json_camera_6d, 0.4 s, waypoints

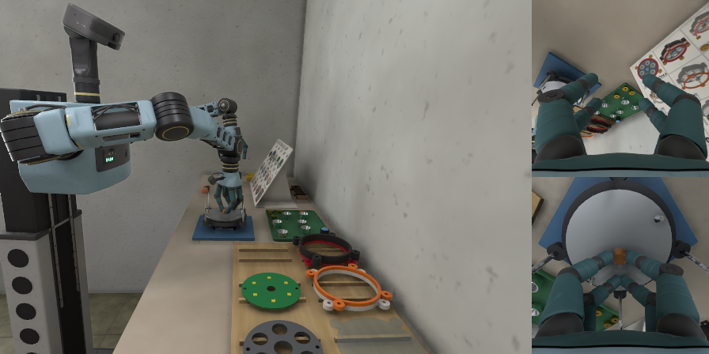R -131 108 1035, -6 97 25, -77 -20 61, 11, tips 19 -14 130, 19 13 131, -19 5 130, -19 -5 130. L -132 -85 1267, 15 99 6, 65 -14 75, 53, tips 18 35 131, 19 -35 131, -19 -34 131, -19 34 131. Base. Camera 422, 5 -97 -23
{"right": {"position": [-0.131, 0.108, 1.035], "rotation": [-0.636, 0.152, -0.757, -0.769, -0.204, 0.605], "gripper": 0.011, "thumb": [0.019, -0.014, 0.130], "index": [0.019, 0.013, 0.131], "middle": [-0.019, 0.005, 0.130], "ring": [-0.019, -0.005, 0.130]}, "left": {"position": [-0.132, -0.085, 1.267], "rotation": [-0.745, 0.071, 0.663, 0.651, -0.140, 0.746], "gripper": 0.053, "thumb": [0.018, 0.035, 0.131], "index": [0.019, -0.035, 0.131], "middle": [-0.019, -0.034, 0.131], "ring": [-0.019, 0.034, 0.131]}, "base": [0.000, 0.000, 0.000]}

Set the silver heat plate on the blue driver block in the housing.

{"right": {"position": [-0.133, 0.111, 1.036], "rotation": [-0.636, 0.151, -0.757, -0.769, -0.203, 0.606], "gripper": 0.000, "thumb": [0.019, -0.013, 0.130], "index": [0.019, 0.010, 0.129], "middle": [-0.019, 0.002, 0.128], "ring": [-0.019, -0.002, 0.128]}, "left": {"position": [-0.132, -0.085, 1.267], "rotation": [-0.745, 0.071, 0.663, 0.651, -0.140, 0.746], "gripper": 0.053, "thumb": [0.018, 0.034, 0.131], "index": [0.019, -0.035, 0.131], "middle": [-0.019, -0.034, 0.131], "ring": [-0.019, 0.033, 0.131]}, "base": [0.000, 0.000, 0.001]}
